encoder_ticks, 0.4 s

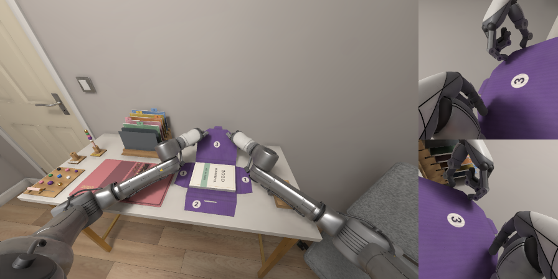R joints 46 27 -53 89 -10 -21 25, 773 36 111, 81 21 -55, 20 79 58, 26, tips 15 21 122, 17 80 124, 7 47 81, -11 43 72. L joints 28 46 -36 103 -1 -19 18, 752 221 110, 83 -2 -56, -37 72 -58, 26, tips 15 -20 122, 17 -79 123, 6 -47 80, -11 -44 72. Torso joints 642. Base. Camera 142 22 557, 79 19 -58, 24 -97 0
2572,2355,1444,3064,1938,1811,2338,26,15,21,122,17,80,124,7,47,81,-11,43,72,2365,2576,1636,3223,2032,1830,2258,26,15,-20,122,17,-79,123,6,-47,80,-11,-44,72,642,0,0,2048

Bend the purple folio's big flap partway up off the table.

2673,2390,1348,3025,2116,1784,2371,11,17,32,120,17,80,124,7,47,80,-11,44,72,2468,2637,1531,3190,2191,1793,2294,10,18,-34,119,16,-79,124,7,-47,80,-11,-44,72,642,0,0,2048
